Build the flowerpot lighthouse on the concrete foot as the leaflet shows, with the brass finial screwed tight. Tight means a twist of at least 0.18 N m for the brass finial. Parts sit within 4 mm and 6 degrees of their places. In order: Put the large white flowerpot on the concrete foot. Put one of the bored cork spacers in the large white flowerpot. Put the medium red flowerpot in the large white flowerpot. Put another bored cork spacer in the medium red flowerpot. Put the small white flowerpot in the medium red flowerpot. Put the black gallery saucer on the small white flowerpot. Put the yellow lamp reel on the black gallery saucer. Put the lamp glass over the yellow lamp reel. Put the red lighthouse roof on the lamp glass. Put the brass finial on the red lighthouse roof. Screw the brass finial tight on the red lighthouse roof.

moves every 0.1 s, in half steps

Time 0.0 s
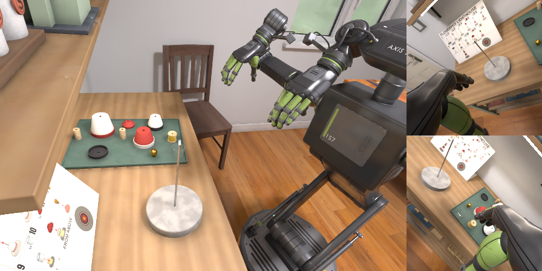C536 R545579450500600499414500450096t515488623i521606624m504606625r487607622l472604602e573577522 L564571382500600501587500549096t515512623i521394624m504394625r487393622l472396602e624528326

R502498498 L502498498
R502494498 L502494498
R500484498e498490500 L502486498e498486502
R500472498e498476500 L502472498e498472502
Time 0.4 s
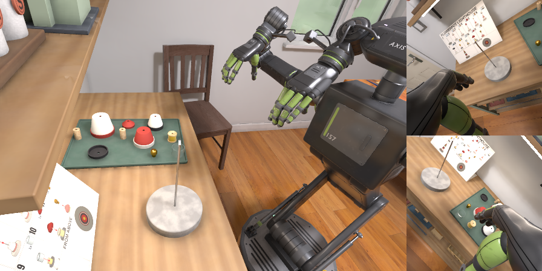C536 R545577450500600499414500450096t515488623i521606624m504606625r487607622l472604602e573576522 L565569382500600501587500549096t515512623i521394624m504394625r487393622l472396602e624527326

R502460498e498466500 L500460498e498462502
R502450498e502454500 L500452498e499458504
R502446498e504450501 L502448498e501456504
R502452498e502456500 L502454498e500458502
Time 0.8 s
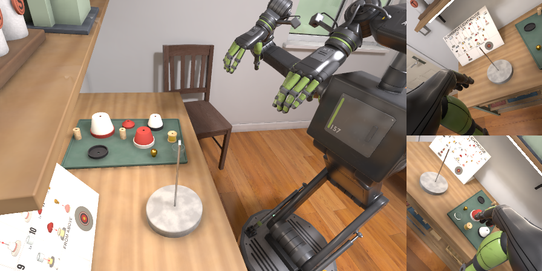C536 R545566451500600499414500450096t515488623i521606624m504606625r487607622l472604602e574566522 L564558382500600501587500549096t515512623i521394624m504394625r487393622l472396602e624518326

R502458498e498462500 L502458498e498458502
R500456498e498460500 L502456498e500456502
R501456496e498460500 L502456498e500458502
R503458496e496466499 L502460498e498460502
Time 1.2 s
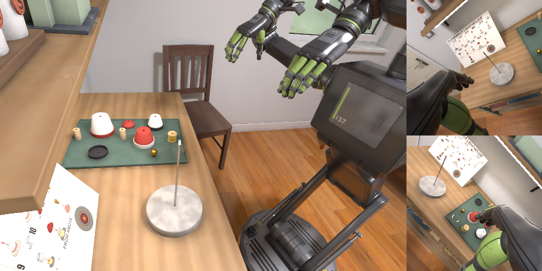C536 R545557450500600499414500450096t515488623i521606624m504606625r487607622l472604602e574556522 L564549382500600501587500549096t515512623i521394624m504394625r487393622l472396602e624509326

R504456499e498464500 L502458498e498460502
R502458498e498464500 L502458498e500458502
R502458498e498464500 L502458498e500458502
R502458498e498464500 L502458498e498458502
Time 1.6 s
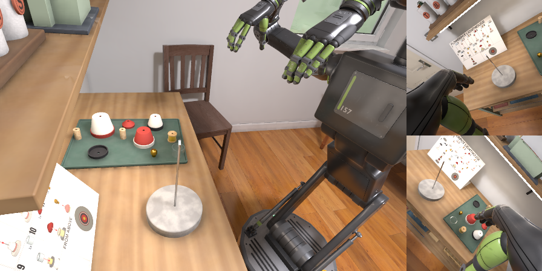C536 R545548450500600499414500450096t515488623i521606624m504606625r487607622l472604602e574547522 L564540382500600501587500549096t515512623i521394624m504394625r487393622l472396602e624500326

R502456498e498464500 L502458498e498458502
R502462498e496470499 L502462498e498460502
R504472499e492482499 L504472499e496464499
R504484499 L504486499e496480499
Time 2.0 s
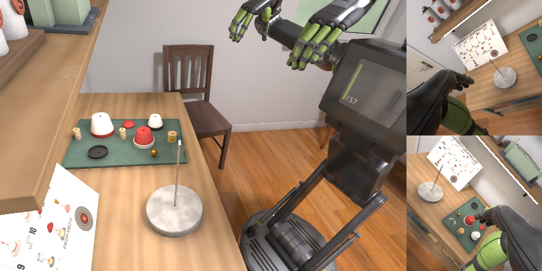C536 R545541450500600499414500450096t515488623i521606624m504606625r487607622l472604602e573540522 L564533382500600501587500549096t515512623i521394624m504394625r487393622l472396602e624491326

hold
hold
R504496501
hold
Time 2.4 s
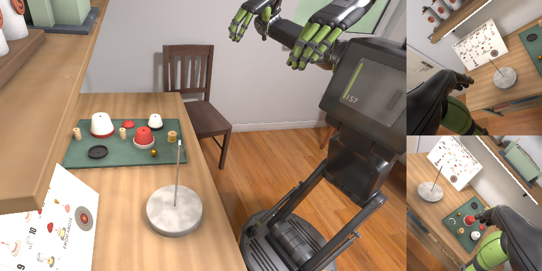C536 R545541450500600499414500450096t515488623i521606624m504606625r487607622l472604602e573540522 L564533382500600501587500549096t515512623i521394624m504394625r487393622l472396602e624490325

hold
B503496502
B510488508
B518478514
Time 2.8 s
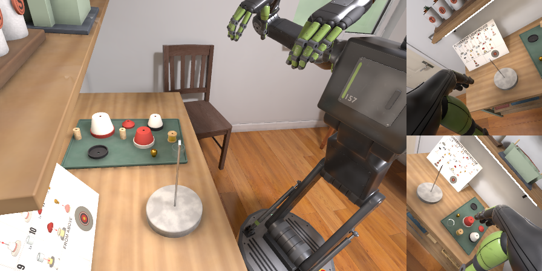C536 R543541450500600500414499449096t515488623i521606624m504606625r487607622l472604602e569540522 L564533381499600501586500550096t515512623i521394624m504394625r487393622l472396602e622490326

B526468520
B533460525
B537455529
B539454530
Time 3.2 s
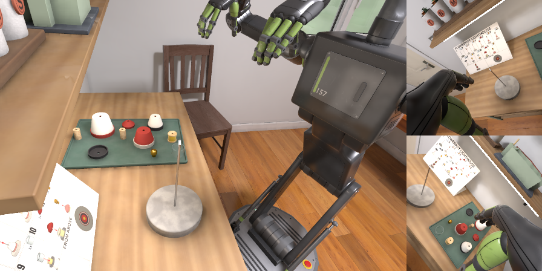C536 R515541450500600499419500442096t515488623i521606624m504606625r487607622l472604602e542540523 L541534383500600500582500557096t515512623i521394624m504394625r487393622l472396602e608491332

B539454530
B536457527
B530463523
B524471519
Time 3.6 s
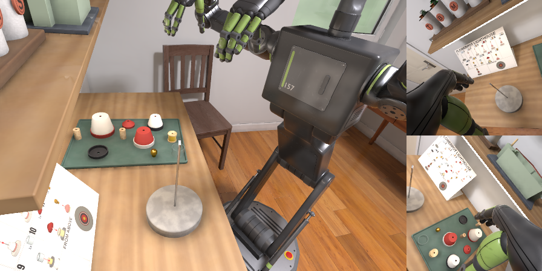C536 R491542446501600500424500436096t515488623i521606624m504606625r487607622l472604602e510539522 L522534382500600501577499564096t515512623i521394624m504394625r487393622l472396602e593490336

B516480513
B508491506
hold
hold
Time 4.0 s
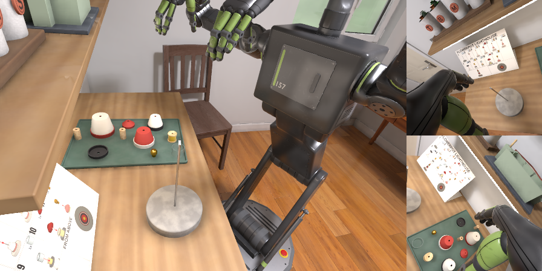C536 R487541445500600500425500434096t515488623i521606624m504606625r487607622l472604602e501539521 L519533382500600501576500565096t515512623i521394624m504394625r487393622l472396602e588490337

hold
hold
hold
hold
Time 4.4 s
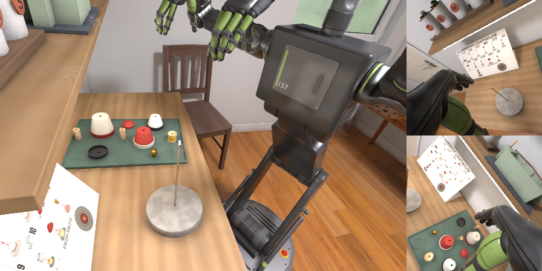C536 R486541446500600499425500434096t515488623i521606624m504606625r487607622l472604602e501540521 L519533382500600500576500565096t515512623i521394624m504394625r487393622l472396602e588490338

hold
hold
hold
L504498499
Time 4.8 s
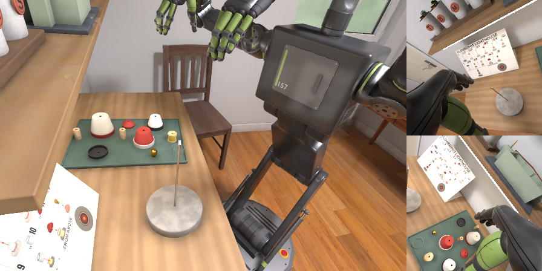C536 R487541445500600500425500434096t515488623i521606624m504606625r487607622l472604602e501540521 L519533381500600501576500565096t515512623i521394624m504394625r487393622l472396602e588490337

hold
Ri501500500m501500500r500484501l500495502
Ri502500500r500456492l502471507
Ri502500500m502500500r502439465l506443491
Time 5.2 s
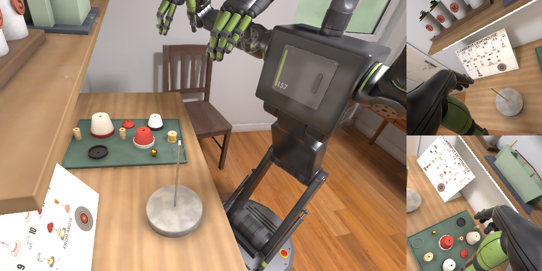C536 R486541445500600499425500434096t515488623i523605624m505606625r487573618l473584609e501540521 L518533382500600501576500565096t515512623i521394624m504394625r487393622l472396602e588490338

Rr503454448l507443463
Rl504469455
Rl501493468
Rl500500490
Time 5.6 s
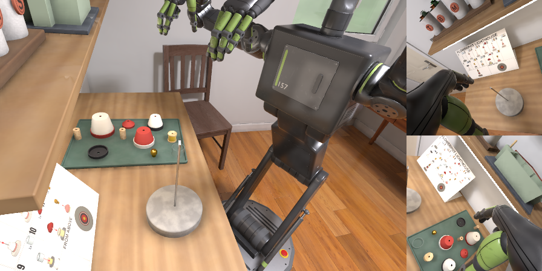C536 R487541445500600499425500434096t515488623i523606624m506606625r490539570l478539562e501540521 L519533382500600501576500565096t515512623i521394624m504394625r487393622l472396602e588490337

R500498500r500501496l501500496
R482500502r500501496 L510510482503500503500
R458502507498502499500 L516524459510500508500
R434510509495508496500 L522536434518500515500
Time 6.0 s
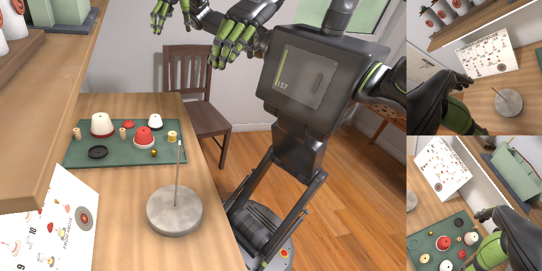C536 R480542447501600498424499435096t515488623i523606624m506606625r490540566l479539560e500542520 L520537376496600506576500565096t515512623i521394624m504394625r487393622l472396602e590493332

R415518514491514495500 L527544420523500520500
R408528517487518496500 L529546419526500522500
R408536522483522494500 L527546425528500522500
R413546526483524494500 L525542432526500523500e590578433
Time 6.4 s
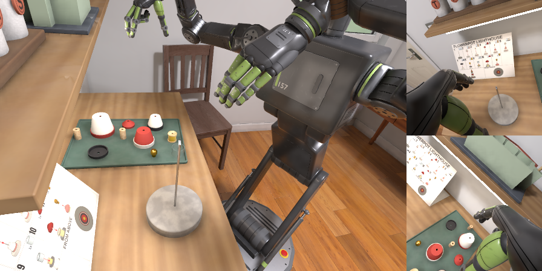C536 R462547449505599488417498445096t515488623i523606624m506606625r490540566l479539560e497556517 L524546361481596523576500565096t515512623i521394624m504394625r487393622l472396602e607509312

R415552528481526494500 L526540437526500523500e596578446
R421558526481528494500 L525538439526500522500
R425564523479528493500 L525538439528500522500
R429570523479528493500 L523538438528500524500
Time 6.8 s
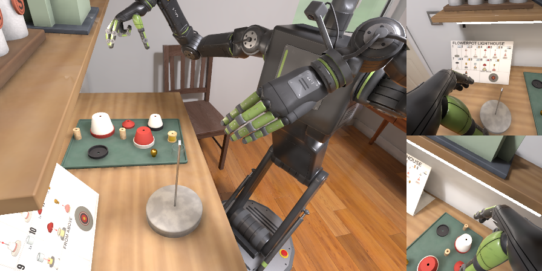C536 R444560454508596472407496463096t515488623i523606624m506606625r490540566l479539560e497572512 L528554348466585541576500565096t515512623i521394624m504394625r487393622l472396602e628526302

R432574521481526494500 L521538437528500524500
R436576521483526494500 L521538437528500522500
R440580520483524494500 L521538437528500522500
R446582518485520495500 L524542436528500524500
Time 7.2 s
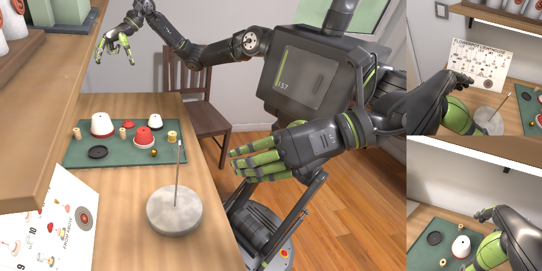C536 R427579458507589456402499483096t515488623i523606624m506606625r490540566l479539560e501584509 L532564333451565559577500564096t515512623i521394624m504394625r487393622l472396602e648541303

R449584514487518496500e514544477 L523544432528498524500
R456578511492512499500 L523542432525498521500
R463572504496506501500 L520540433521500518500
R468570502 L519536439518500517500
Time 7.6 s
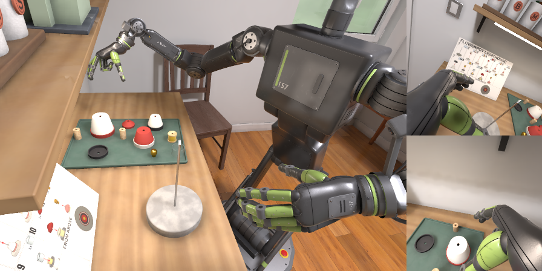C536 R417596460506587450401500490096t515488623i523606624m506606625r490540566l479539560e503591505 L536573318442545568576499565096t515512623i521394624m504394625r487393622l472396602e659548307

R468580500e503524478 L518532447515500513500e514534509
R470588496e503528472 L517524457509500510500
R477594488e503528472 L510514478504500506500
R483590482e505526472 L504502495
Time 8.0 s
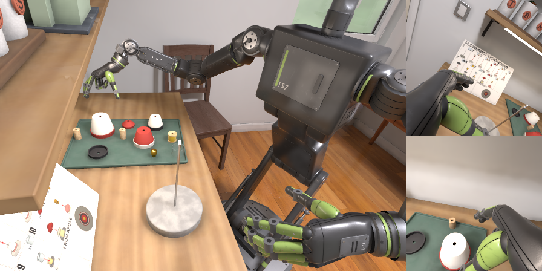C536 R411616458505586450401500490096t515488623i523606624m506606625r490540566l479539560e504596499 L539577311440538570576500565096t515512623i521394624m504394625r487393622l472396602e661554308

R492572480
R498548480
R502522488e503504499
hold
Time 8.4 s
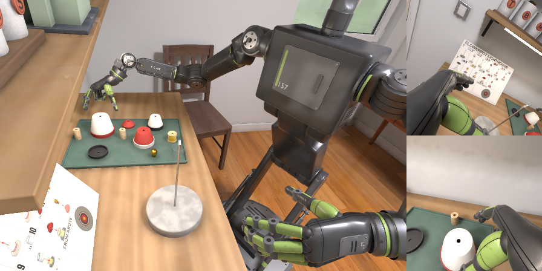C536 R410625454505586450400500490096t515488623i523606624m506606625r490540566l479539560e505599496 L539577311440538570576500565096t515512623i521394624m504394625r487393622l472396602e661554308

hold
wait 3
R501496503
L504496501
R504496501
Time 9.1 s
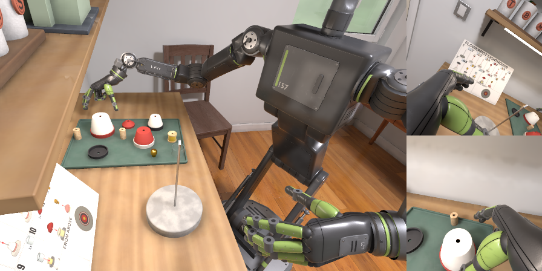C536 R409625455505586450400500490096t515488623i523606624m506606625r490540566l479539560e505599497 L539577311440538570576500565096t515512623i521394624m504394625r487393622l472396602e661554308

hold
hold
Rt500501500i500499500m500499500
R502508494t500505501i500492501m500495500
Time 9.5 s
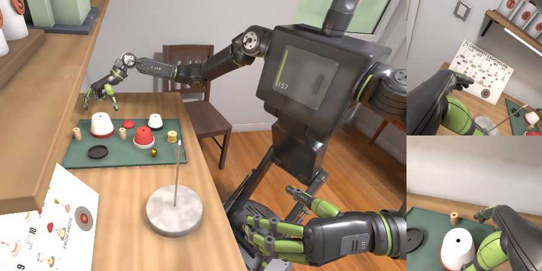C536 R410625454505586450400500491096t515488623i523604625m506606625r490540566l479539560e505599497 L539577311440538570576500565096t515512623i521394624m504394625r487393622l472396602e661554308

R504518487
R507530479t500508501i501493501m500495500
R506536477502500501500i501495500m500495500
R506538477t500505500i500495500m500495500e503504499
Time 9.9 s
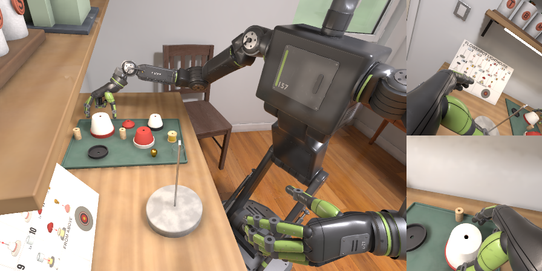C536 R410632451505587450400500490086t515496624i524595626m506600625r490540566l479539560e506601495 L539577311440538570576500565096t515512623i521394624m504394625r487393622l472396602e661554308

R505532479t500505500i500496500m500495500e502502501
R504524487t500505500i500495500m500495500
R503514492t500505500i500495500m500495500
R503504497t500505500i500496500m500495500
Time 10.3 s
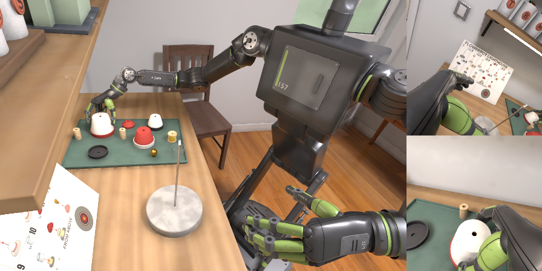C536 R411637447505587451400500491073t515503624i524589625m506593625r490540566l479539560e506602494 L539577311440538570576500565096t515512623i521394624m504394625r487393622l472396602e661554308

R503500499t500505500i500501500m500495500
Rt500505500i500497500m500498500l500500499
Rt500516500i499491500m500493500r500500498l500500498
Rt501527498i499485500m500487499r500500497l500500497
Rt502530497i499485499m500485498r500500497l501500497
Rt502531496i499484499m500484498r500500497
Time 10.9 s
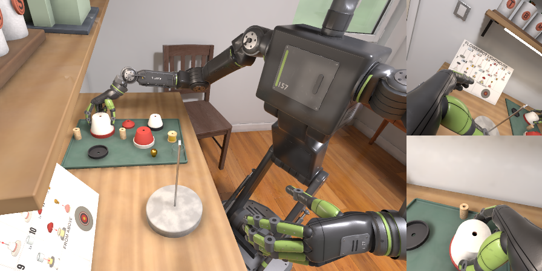C536 R411637447505587451400500491069t515505624i524588625m506591625r490540563l479539557e506602494 L539577311440538570576500565096t515512623i521394624m504394625r487393622l472396602e661554308

Rr500500497l501501497
Rr500500497
Rr500500497l500500498
Rr500500497l500500498
hold
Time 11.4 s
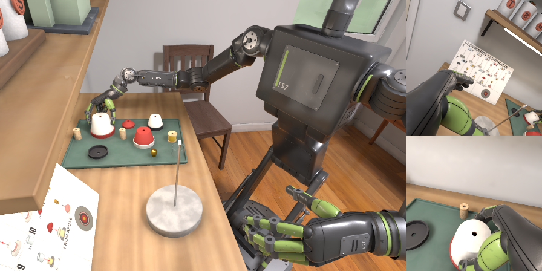C536 R411637447505587451400500491069t515506624i524588625m506591625r491540558l479540553e506602494 L539577311440538570576500565096t515512623i521394624m504394625r487393622l472396602e661554308

hold
R503494499r499501498l500501499
R503472497500498500500
R504442495499496502500
R510412491499494502500r500502499l500501499e489478515
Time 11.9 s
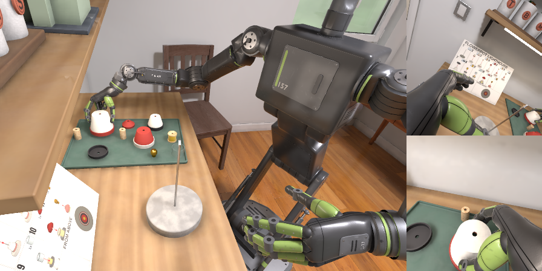C536 R411632446505587451401500489069t515506624i524588625m506591625r490541557l479541552e505600496 L539577311440538570576500565096t515512623i521394624m504394625r487393622l472396602e661554308

R518398483498490499500e485476514
R529396470498488499500e484476511
R537404458500488500500e485478508
R544412450500486500500e486480504
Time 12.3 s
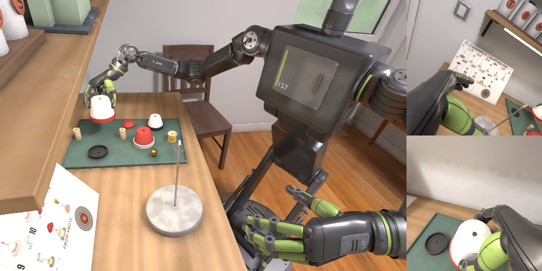C536 R416614441509587451402500482069t515506624i524588625m506591625r490542556l478541551e502595498 L539577311440538570576500565096t515512623i521394624m504394625r487393622l472396602e661554308

R551422443498484499500e485484499
R557428439498482499500e483486494
R560432436500482500500e482488490
R562438434500484500500e480490483
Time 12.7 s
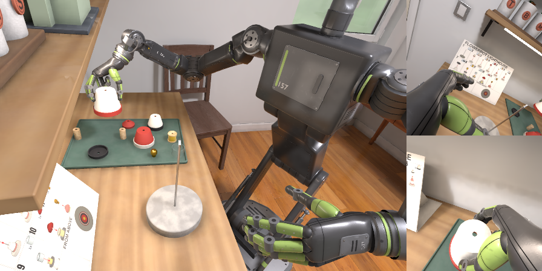C536 R430596427515587453405500469069t515506624i524588625m506591625r490542556l478541551e499592498 L539577311440538570576500565096t515512623i521394624m504394625r487393622l472396602e661554308

R563442433498482499500e478490478
R563444431498482499500e475490473
R566446429498482499500e474488466
R566448429498480499500e474488459
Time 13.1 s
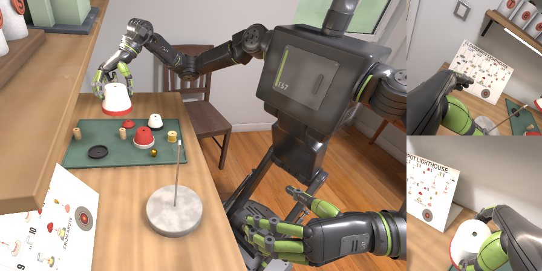C536 R444585412521587455410500457069t515506624i524588625m506591625r490542556l478541551e494590492 L539577311440538570576500565096t515512623i521394624m504394625r487393622l472396602e661554308

R567450427498480499500e472488452
R567452427500482500500e470490446
R569454428500482500500e472488440
R569454428498482499500e474488432
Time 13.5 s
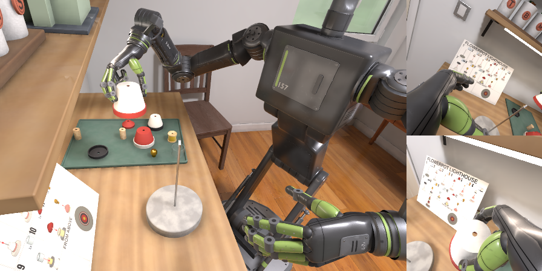C536 R459575396528587459417500444069t515506624i524588625m506591625r490542556l478541551e488587480 L539577311440538570576500565096t515512623i521394624m504394625r487393622l472396602e661554308

R569454426498484499500e476484427
R569458426498484499500e479484423
R569460426498484499500e484484421
R571466427500486500500e490484418
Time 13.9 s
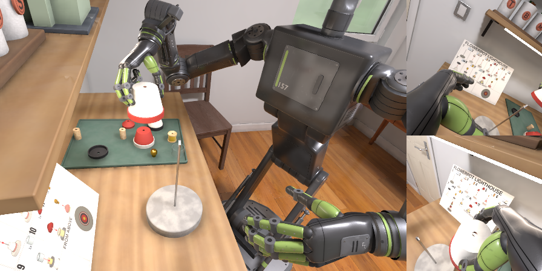C536 R474567380533587462425500434069t515506624i524588625m506591625r490542556l478541551e483584464 L539577311440538570576500565096t515512623i521394624m504394625r487393622l472396602e661554308

R572470425500486500500e496484418
R574478426498488499500e502486418
R570486429498490499500e508490425
R558496441500492500500e512498441
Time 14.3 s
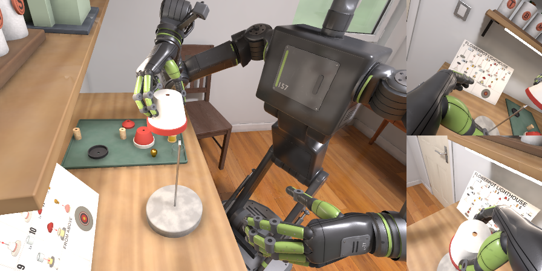C536 R488563365536587465430500428069t515506624i524588625m506591625r490542556l478541551e484581446 L539577311440538570576500565096t515512623i521394624m504394625r487393622l472396602e661554308

R542502457499494502500t503531496i498484499
R523502480
R507498498498500499500
hold
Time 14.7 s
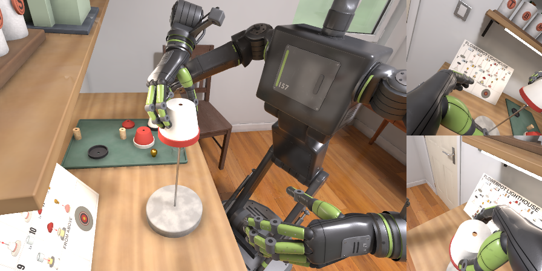C536 R496563357536587467433500426069t515506624i524588625m506591625r490542556l478541551e485580441 L539577311440538570576500565096t515512623i521394624m504394625r487393622l472396602e661553308

hold
hold
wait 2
R499498504
hold
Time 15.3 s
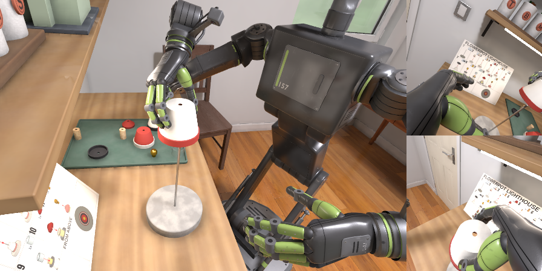C536 R495563357537587466433500426069t515506624i523588625m506591625r490542556l478541551e485581441 L539577311440538570576500565096t515512623i521394624m504394625r487393622l472396602e661553308

hold
hold
R502524507
R505554510502500501500
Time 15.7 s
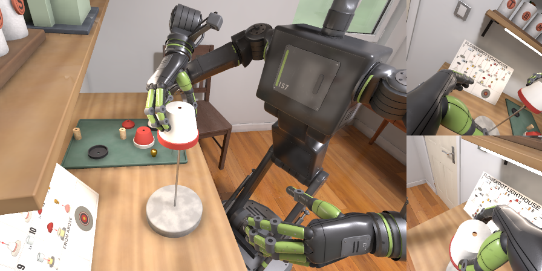C536 R495568358537587467432500426069t515506624i523588625m506591625r490542556l478541551e485582442 L539577311440538570576500565096t515512623i521394624m504394625r487393622l472396602e661553308

R507574511503498503500
R504578512503498503500e520548534
R505566510
R504550508502500501500
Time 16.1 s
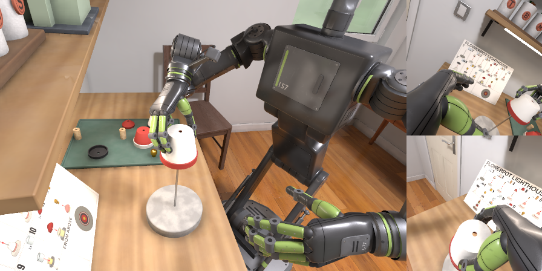C536 R496583359536588469433501426069t515506624i523588625m506591625r490542556l478541551e489591450 L539577311440538570576500565096t515512623i521394624m504394625r487393622l472396602e661554308

R503532505
R501522504
R501526504
R501538504
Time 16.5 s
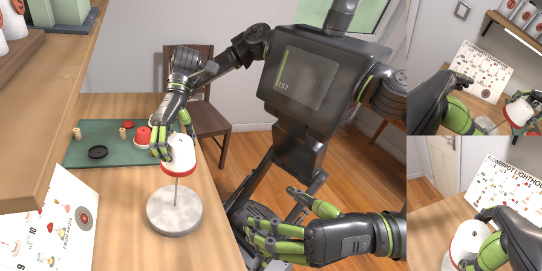C536 R496590359536588469433501426069t515506624i523588625m506591625r490542556l478541551e491595453 L539577311440538570576500565096t515512623i521394624m504394625r487393622l472396602e661554308

R501564504e524534523
R501584504e532542530
R501594504e535538535
R503596505499500502500e532534536
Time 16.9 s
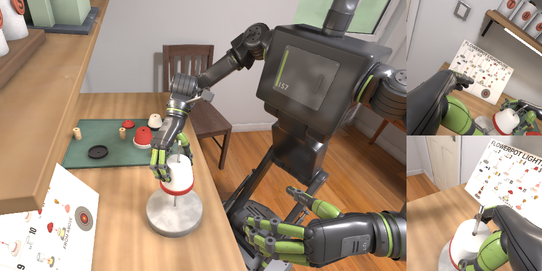C536 R496609359536588469433501426069t516506624i523588625m506591625r490542556l478541551e497602460 L539577311440538570576500565096t515512623i521394624m504394625r487393622l472396602e661554308

R503596505t501530496i499484499e533532532
R503594505e533528526
R503578505e527522520
R504558506
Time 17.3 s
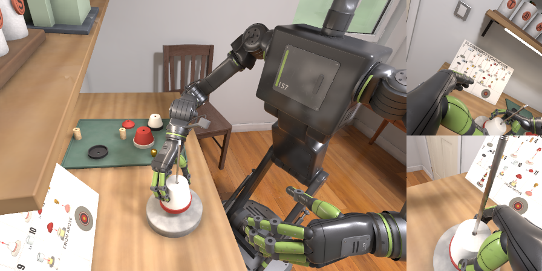C536 R496626359535588469433501426069t516506624i524588625m506591625r490542556l478541551e503608466 L539577311440538570576500565096t515512623i521394624m504394625r487393622l472396602e661553308

R503540505
R503526505
hold
R503504505
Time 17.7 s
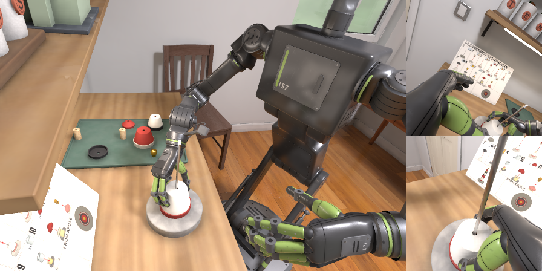C536 R496632359535588468433500426069t516506624i524589625m506591625r490542556l478541551e505610467 L539577311440538570576500565096t515512623i521394624m504394625r487393622l472396602e661554308

hold
Rt499529496i499482499
R503504505t499522498i499487500m500488499
Rt500507500i499496500m500496500
R503502505t500499500i500501500m500501500
R502500507t500497500i500503500m500503500
R497494508t500495500i500504500m500504500
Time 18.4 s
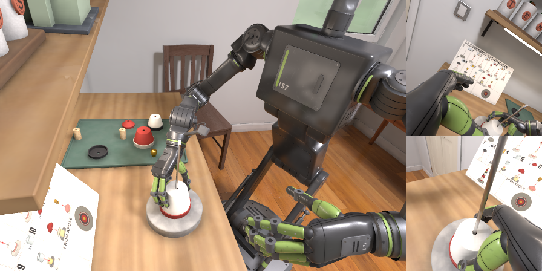C536 R496632359535588468433500426074t516505624i525592625m506594625r490542556l478541551e505610467 L539577311440538570576500565096t515512623i521394624m504394625r487393622l472396602e661554308

R488474517t499493500i499504500m500504500r500500503l500500503
R476454528500504500500t499496500r500499504l500499503
R459444547500508500500i499500500m500498500r500498507l501498506e479476531
R446446566502510501500i500499500m500496500r500499504l500499503e478472547
